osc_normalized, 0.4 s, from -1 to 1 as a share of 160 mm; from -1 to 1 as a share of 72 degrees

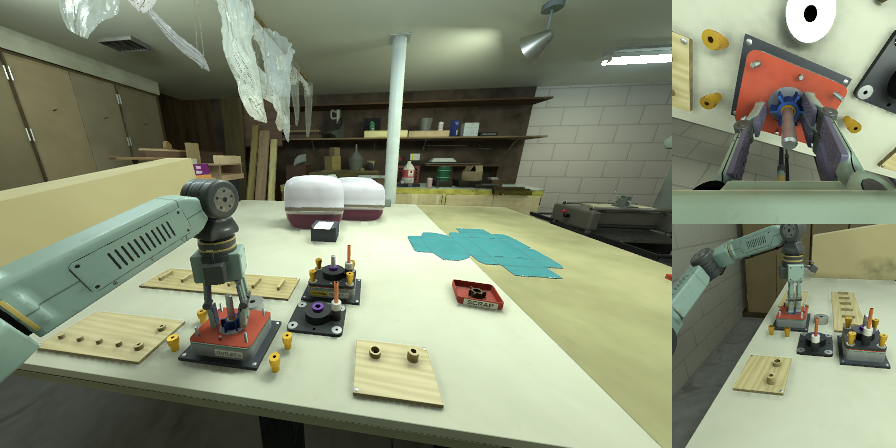R 690 24 64, 0 0 -100, -17 -99 0, 45. Base. Camera 243 -35 376, 89 -36 -28, -37 -93 0

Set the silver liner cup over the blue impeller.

[0.000, 0.001, 0.103, 0.000, 0.000, 0.000, 0.25, 0.000, 0.000, 0.000]
